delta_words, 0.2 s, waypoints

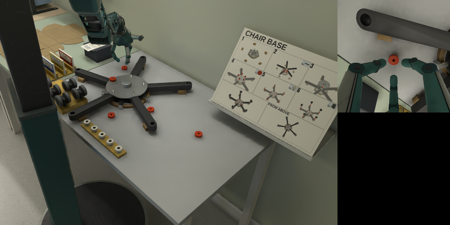R -202 800 1462, 0 100 0, -47 0 -88, 40, tips 0 -28 152, 25 14 153, -25 14 153. Base. Camera 1640, 2 61 79, 100 -4 0

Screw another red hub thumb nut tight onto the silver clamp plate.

R down 13 ccw 3 open 1t500500500i500500499m500500500 B500500500
